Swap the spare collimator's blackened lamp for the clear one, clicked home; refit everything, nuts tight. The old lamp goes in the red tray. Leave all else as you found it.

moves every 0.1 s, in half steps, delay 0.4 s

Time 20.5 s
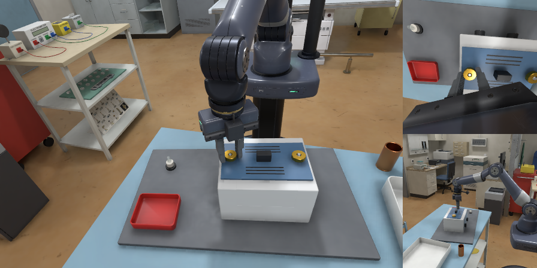C539 R502599350500600500594500535029e531508422

R498498502500390500500
R498498502500390500500
R498498502500390500500
R498498502500390500500
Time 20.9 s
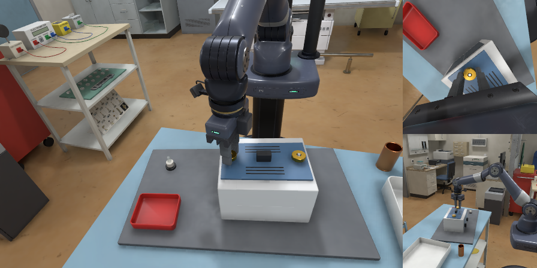C539 R502599350500600500539500592029e531508422

R498498502498390500500
R498498502498392500500
R498498502500392500500
R498498500500390500500
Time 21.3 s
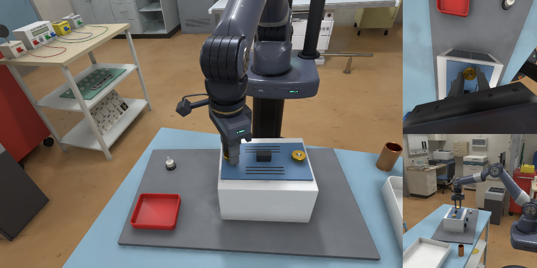C539 R502599350500600500459500591029e532508422

R498498500500390500500
R498498500498390500500
R500498500498392500500
R500498500500390500500
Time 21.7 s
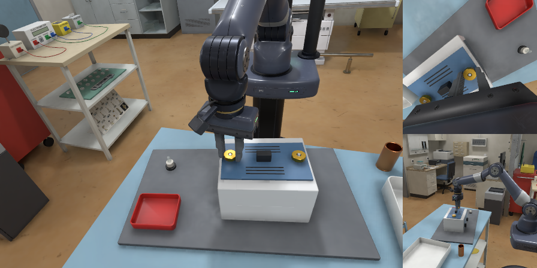C539 R502599350500600500402500522029e531508422

R500498500500392500500
R500498500500392500500
R500498502500390500500
R500498502500390500500
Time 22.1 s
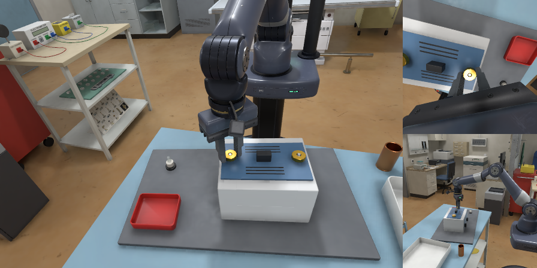C539 R502599350500600500412500452029e532508422

R500498502500392498500
R500498502500390498500
R500498502500392500500
R500498502500392500500
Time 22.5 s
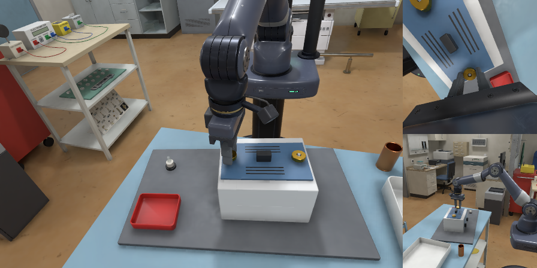C539 R501599350499600500475500403029e532508422

R500498502500398500510
R500498502500444500508
R500498504500498500500
R500498504500552500500
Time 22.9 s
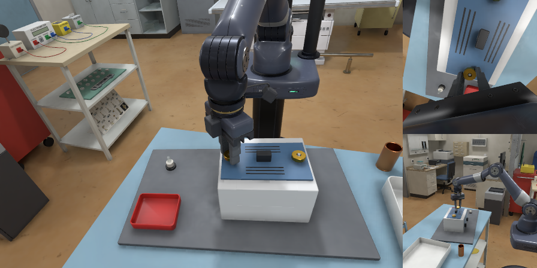C539 R501599350500600500554500416029e531508422

R500498502498590500500
R500498502498606500500
R500498502500610500500
R500498502500610500500
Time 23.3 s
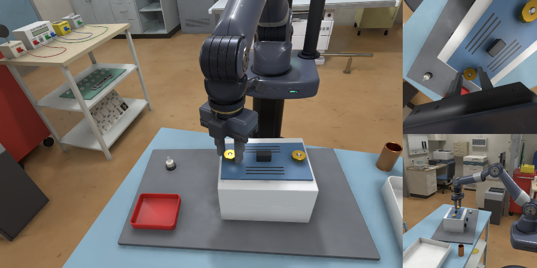C539 R501599350500600500574500432037e531508422

R500500502500610500500
R500498502500608500500
R500498502500610500500
R500498502500608500500
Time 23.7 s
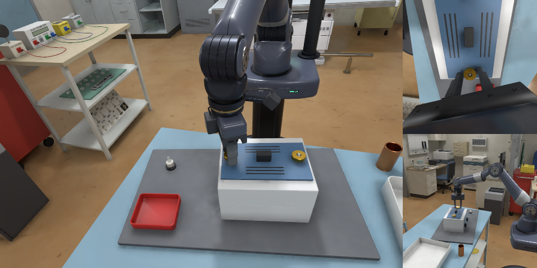C539 R501599350500600500504500400037e531508423

R500498502500610500500
R500498502500608500500
R502498502500610500500
R502498502500610500500
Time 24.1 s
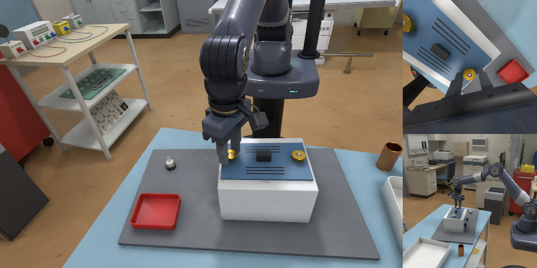C539 R501599350500600500429500429037e532508423

R500498502500610500500
R500500502500610500500
R500500502500608500500
R500498502500608500500
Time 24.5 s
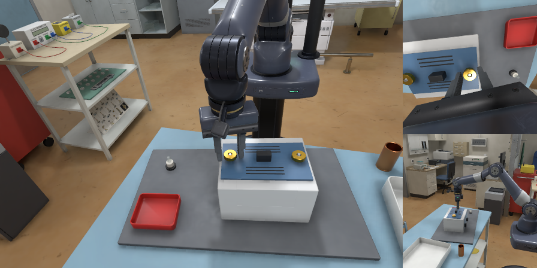C539 R502599350500600500400500503037e532508422

R500498502498610500500
R500498504498610500500
R500498504500610500500
R500498502500610500500
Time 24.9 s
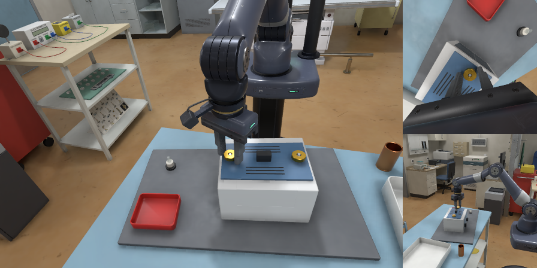C539 R502599350500600500434500575037e532508422

R500498500500608500500
R500498502500608500500
R500498502500608500500
R500498502500610500500
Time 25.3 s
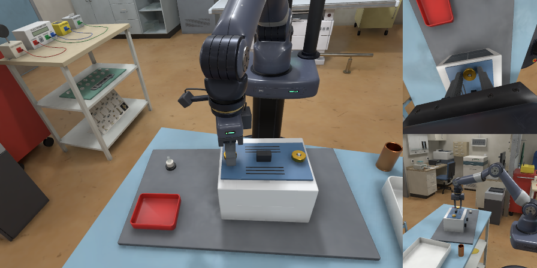C539 R502599350500600500511500599037e532508423

R500498502500608500500
R500500502500610500500
R500498502500602502486
R500498502500556502500
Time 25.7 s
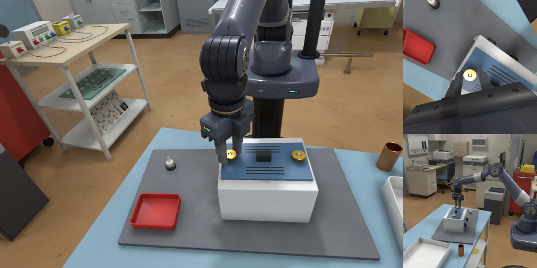C539 R502599350500600500580500560037e531508422

R500498502500500500500
R500498502500446500500
R500498502498408500500
R500498502500392500500
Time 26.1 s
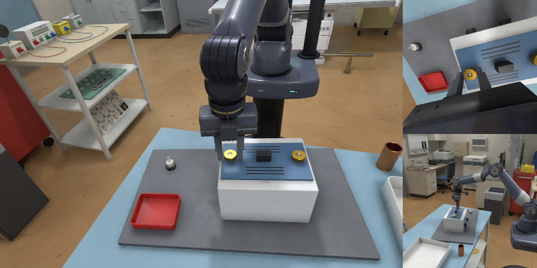C539 R502599350500600500599500489030e532508422

R500498502500390500500
R498496502500388500500
R498496502500388500500
R498496502500390500500
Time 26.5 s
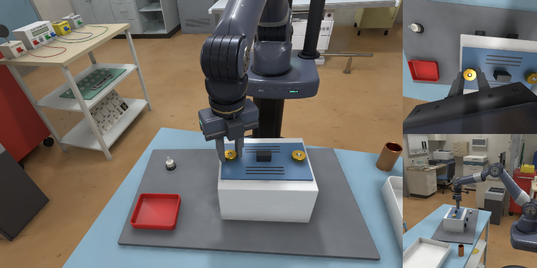C539 R502599350500600500594501535029e532508422

R498496502500390500500
R498496502500388500500
R498496502500388500500
R498494502500388500500
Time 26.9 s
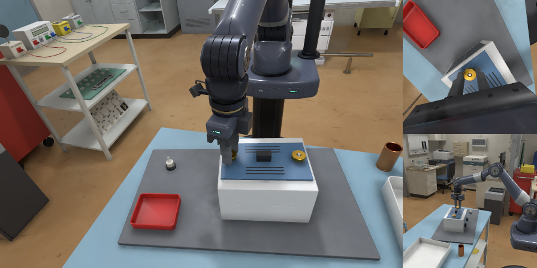C539 R502599350499600500537501593029e532508423

R498494502500390500500
R498494502500390500500
R498494502500390500500
R498494502500388500500
